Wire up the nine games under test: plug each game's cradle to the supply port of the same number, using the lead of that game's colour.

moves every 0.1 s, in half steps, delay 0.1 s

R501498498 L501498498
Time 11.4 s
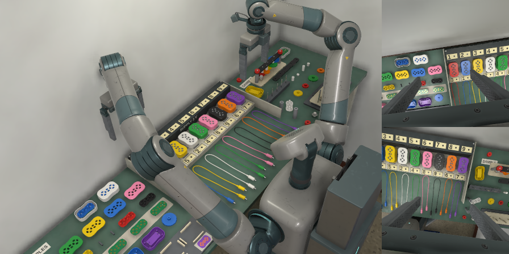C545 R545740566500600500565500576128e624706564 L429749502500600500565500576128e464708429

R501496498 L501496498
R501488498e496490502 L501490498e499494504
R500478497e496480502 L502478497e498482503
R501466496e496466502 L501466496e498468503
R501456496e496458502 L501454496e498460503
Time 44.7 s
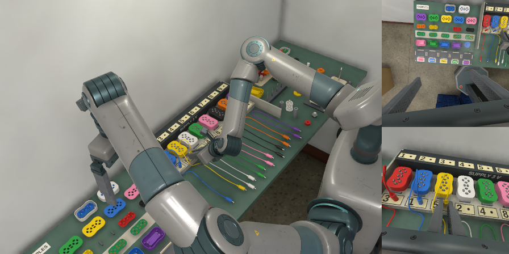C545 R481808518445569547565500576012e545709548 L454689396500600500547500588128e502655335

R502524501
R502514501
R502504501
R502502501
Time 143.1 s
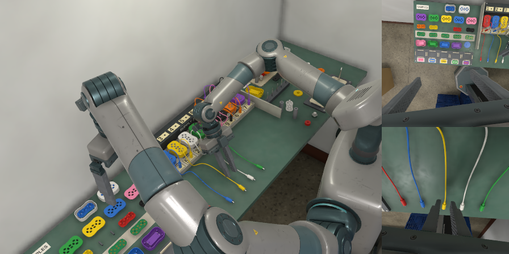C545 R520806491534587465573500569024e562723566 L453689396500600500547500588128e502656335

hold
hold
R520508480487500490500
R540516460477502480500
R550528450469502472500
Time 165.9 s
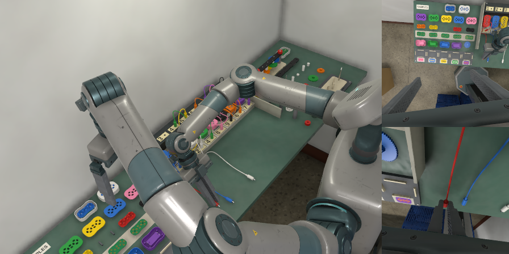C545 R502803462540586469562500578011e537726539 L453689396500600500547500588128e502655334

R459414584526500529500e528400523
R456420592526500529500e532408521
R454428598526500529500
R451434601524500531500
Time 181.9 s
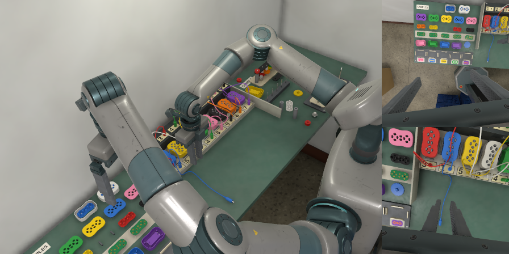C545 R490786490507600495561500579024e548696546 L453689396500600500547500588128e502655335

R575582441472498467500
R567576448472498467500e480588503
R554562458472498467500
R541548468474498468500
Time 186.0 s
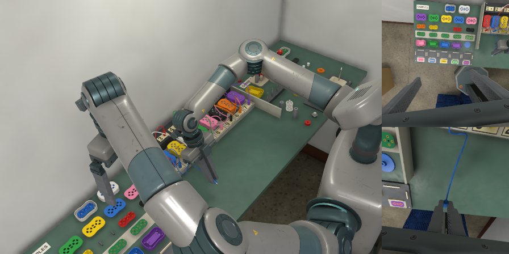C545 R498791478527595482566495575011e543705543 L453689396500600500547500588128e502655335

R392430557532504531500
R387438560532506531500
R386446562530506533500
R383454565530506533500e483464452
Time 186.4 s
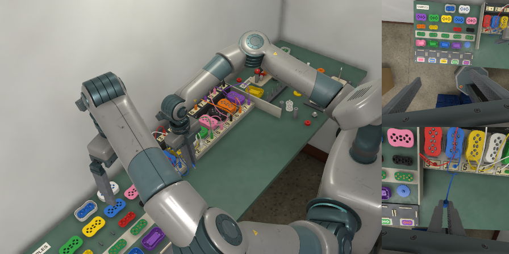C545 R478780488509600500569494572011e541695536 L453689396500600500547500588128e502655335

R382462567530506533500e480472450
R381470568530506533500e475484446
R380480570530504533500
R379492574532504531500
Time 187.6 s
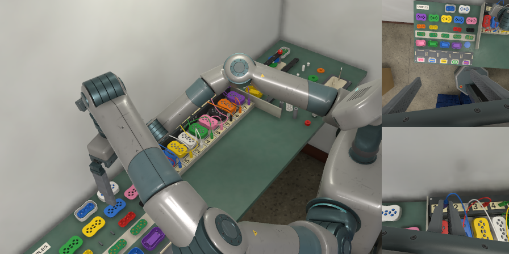C545 R432791516460575553579498562011e528705516 L453689396500600500547500588128e502655335

R503514500509502512500
hold
hold
hold
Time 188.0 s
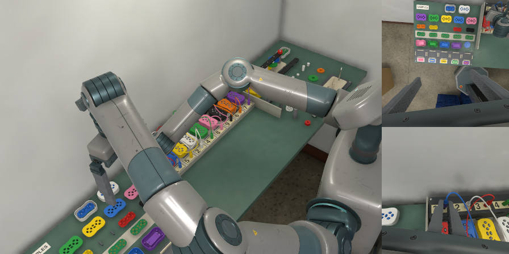C545 R432793516457571556579500561011e527707516 L453689396500600500547500588128e502655335

hold
hold
hold
R506498499
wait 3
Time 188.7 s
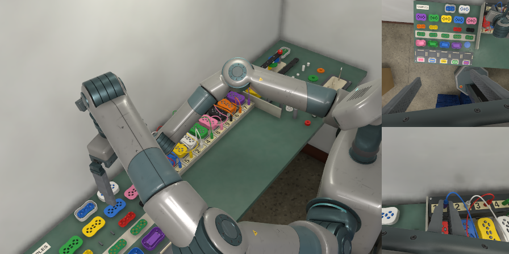C545 R432793515457571556579500561011e527707516 L453689396500600500547500588128e502655335

R500504503
R498510503
R499516502
R502516501
R503518502
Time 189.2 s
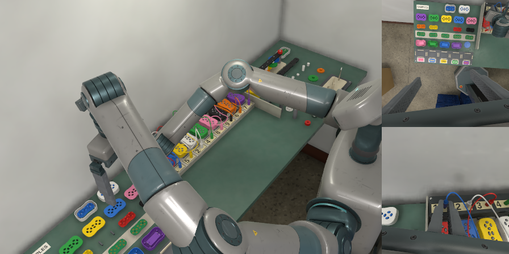C545 R432795516457571556579500561011e527708516 L453689396500600500547500588128e502655335

R503520502e496530505
R503528502e496544509
R503534502e494548508
R503534502e495538504
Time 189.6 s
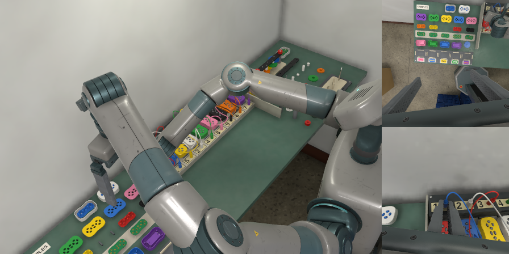C545 R432797516456570557579500561011e527711517 L454689395500600500547500588128e502655335

R502522501e498526503
R502512501e500512503
R502502501
R503500502
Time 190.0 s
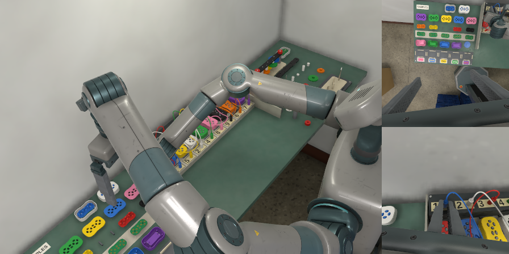C545 R432798516456570557579500561011e527714518 L453689396500600500547500588128e502655335

hold
hold
hold
hold
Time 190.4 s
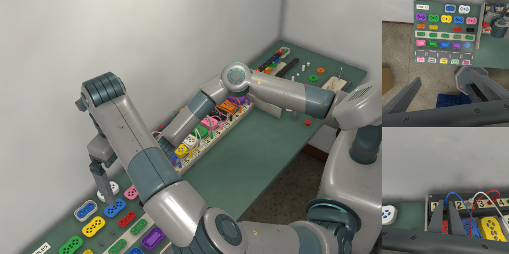C545 R432798516457571556579500561011e527713518 L453689396500600500547500588128e502655335

R502498501500500500513
hold
hold
hold
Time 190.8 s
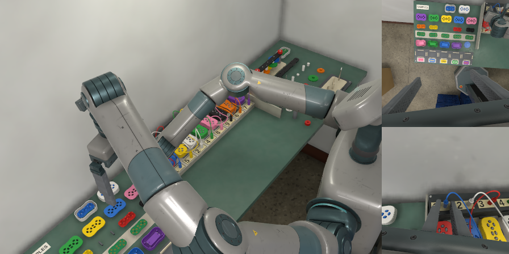C545 R432798516457571556579500561024e527713518 L453689396500600500547500588128e502655335

R506496499
R513484490498496499500
R521468478497494498500
R535448464497494498500
R546432455495494496540
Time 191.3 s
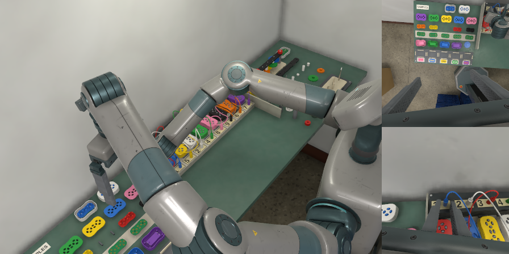C545 R434795514456572555578500563024e528709519 L453689396500600500547500588128e502655335

R562422451495494496540
R574416458496494495540
R589416475496494495540
R600422490496494495540
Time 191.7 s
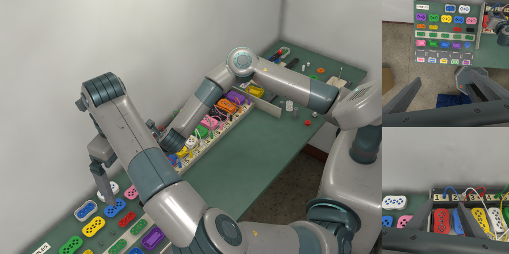C545 R444782505456574551575499566064e534695523 L453689396500600500547500588128e502655335

R606430512495494496540
R609438525495494496540
R611446539495494494540
R611454549495494494540
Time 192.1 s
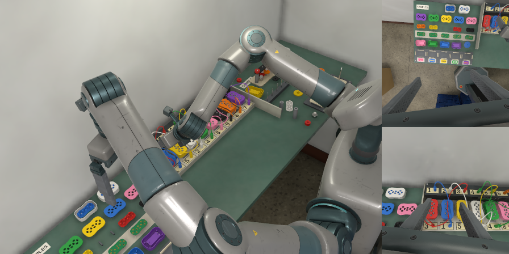C545 R462770507455576547572500569102e547683535 L453689396500600500547500588128e502655335

R611460556495494494500e593460580
R609464562496494495500e598466579
R609468565496494495500e604474581
R608472569496494495500e610484580
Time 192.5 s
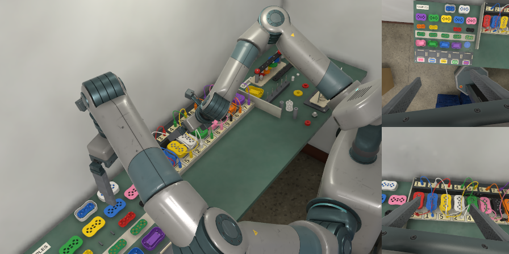C545 R479764515455578544569500572128e559678546 L453689396500600500547500588128e502656335

R602476567496494495500e612490577
R593480565496494495500
R577484553495494496500
R559488542495496496500
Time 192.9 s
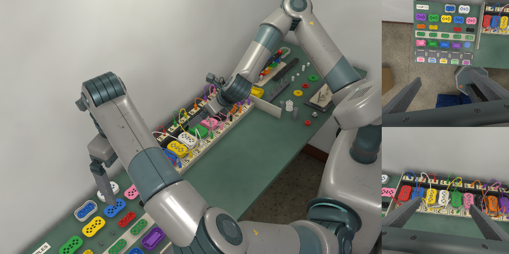C545 R496759527455580540566500575128e579675560 L453689396500600500547500588128e502656335

R535492524
R516496512500498497500
hold
hold
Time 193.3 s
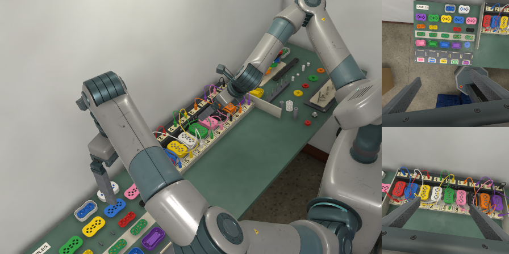C545 R504758532455581537564500577128e590677566 L453689396500600500547500588128e502656335

hold
hold
hold
hold
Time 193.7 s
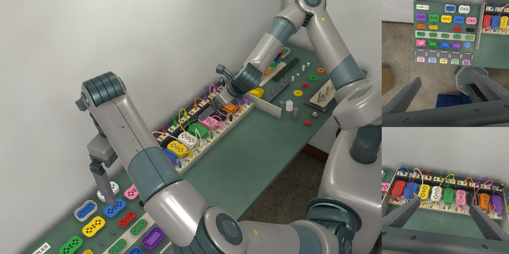C545 R504758532456582537564500577128e590677566 L453689396500600500547500588128e502655335

hold
hold
hold
hold
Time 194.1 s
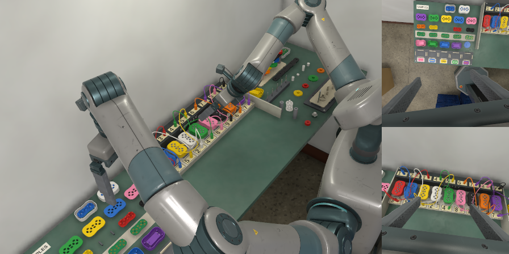C545 R504758532456582537564500577128e590677566 L453689396500600500547500588128e502655335

done
